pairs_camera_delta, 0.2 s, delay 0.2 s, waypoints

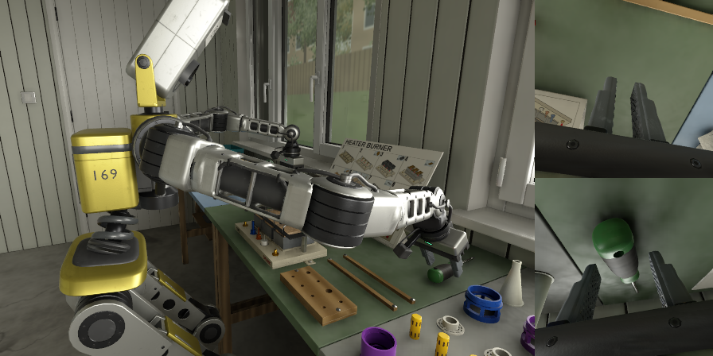R 407 201 716, 46 74 49, -55 -20 81, 52. L 94 31 1221, 1 97 23, -42 -20 88, 17. Base. Camera 398, -1 -97 -23

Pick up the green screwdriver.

R: position x=+0 y=+15 z=+3 rotation rx=+0.2 ry=+0.2 rz=-0.4 | L: position x=+0 y=+0 z=+0 | base forward=+0 left=+0 turn_left=+0.0
